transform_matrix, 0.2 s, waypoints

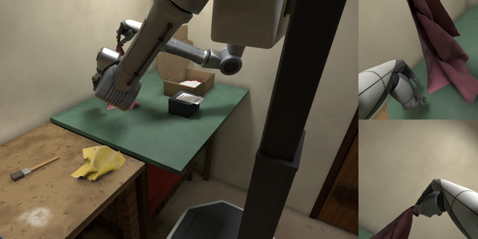R 664 -139 1099, 64 0 -77, 77 1 64, 0, tips 18 48 135, 17 63 135, 7 49 67, -11 47 60. L 661 1 877, 0 0 -100, -94 34 0, 20, tips 14 -25 134, 16 -76 135, 7 -47 80, -11 -44 71. Base. Camera -127 728 1350, 41 -76 -50, -87 -49 3
right matrix: -0.003 0.770 0.638 0.664 1.000 0.006 -0.002 -0.139 -0.005 0.638 -0.770 1.099; gripper: 0.000; thumb: 0.018 0.048 0.135; index: 0.017 0.063 0.135; middle: 0.007 0.049 0.067; ring: -0.011 0.047 0.060
left matrix: -0.337 -0.942 0.002 0.661 -0.942 0.337 -0.002 0.001 0.001 -0.002 -1.000 0.877; gripper: 0.020; thumb: 0.014 -0.025 0.134; index: 0.016 -0.076 0.135; middle: 0.007 -0.047 0.080; ring: -0.011 -0.044 0.071
base: 0.000 0.000 0.000

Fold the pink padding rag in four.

right matrix: -0.003 0.770 0.638 0.664 1.000 0.006 -0.002 -0.139 -0.006 0.638 -0.770 1.099; thumb: 0.019 0.061 0.129; index: 0.019 0.052 0.131; middle: 0.007 0.048 0.068; ring: -0.011 0.046 0.060
left matrix: -0.337 -0.942 0.002 0.666 -0.942 0.337 -0.002 0.003 0.001 -0.002 -1.000 0.870; gripper: 0.023; thumb: 0.014 -0.023 0.134; index: 0.016 -0.078 0.135; middle: 0.007 -0.047 0.079; ring: -0.011 -0.044 0.070
